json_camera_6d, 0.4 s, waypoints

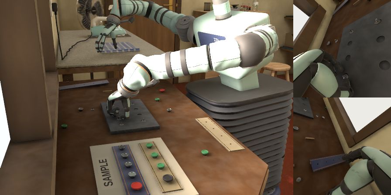R -177 -225 1339, 0 94 34, -64 26 -72, 81, tips 13 -10 103, 18 89 104, 3 90 105. L -90 69 936, 0 94 34, 82 19 -54, 10, tips 14 -23 90, 15 -56 92, 5 -36 62. Base. Camera 406, 0 -94 -34
{"right": {"position": [-0.177, -0.225, 1.339], "rotation": [0.768, 0.218, -0.603, -0.641, 0.263, -0.721], "gripper": 0.081, "thumb": [0.013, -0.010, 0.103], "index": [0.018, 0.089, 0.104], "middle": [0.003, 0.090, 0.105]}, "left": {"position": [-0.090, 0.069, 0.936], "rotation": [0.574, -0.278, 0.770, 0.819, 0.193, -0.540], "gripper": 0.010, "thumb": [0.014, -0.023, 0.090], "index": [0.015, -0.056, 0.092], "middle": [0.005, -0.036, 0.062]}, "base": [0.000, 0.000, 0.000]}

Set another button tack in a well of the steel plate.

{"right": {"position": [-0.176, -0.225, 1.339], "rotation": [0.768, 0.219, -0.602, -0.641, 0.264, -0.721], "gripper": 0.081, "thumb": [0.013, -0.010, 0.103], "index": [0.018, 0.089, 0.104], "middle": [0.003, 0.090, 0.105]}, "left": {"position": [-0.089, 0.052, 0.937], "rotation": [0.559, -0.270, 0.784, 0.829, 0.190, -0.526], "gripper": 0.010, "thumb": [0.014, -0.023, 0.090], "index": [0.015, -0.056, 0.092], "middle": [0.005, -0.037, 0.061]}, "base": [0.000, 0.000, 0.000]}
